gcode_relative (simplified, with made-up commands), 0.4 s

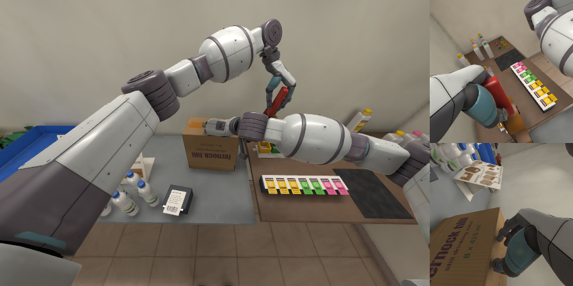R 644 -12 1084, 69 -4 -72, 20 97 14, 40, tips 21 28 153, 34 88 155, 9 88 155. L 685 -255 1202, -16 17 -97, 10 98 15, 16, tips 22 -43 152, 33 -80 155, 9 -79 155. Base. Head 0 46. Camera 131 -1 1531, 70 0 -72, 0 -100 0

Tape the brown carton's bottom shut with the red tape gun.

T1 G91 G1 X0.0 Y0.0 Z0.0 A0.0 B0.0 C0.0 S44.2
T1 M100 (index) -1.3 0.9 0.0
T2 G91 G1 X2.8 Y31.5 Z5.7 A3.9 B-0.4 C0.0 S0.7
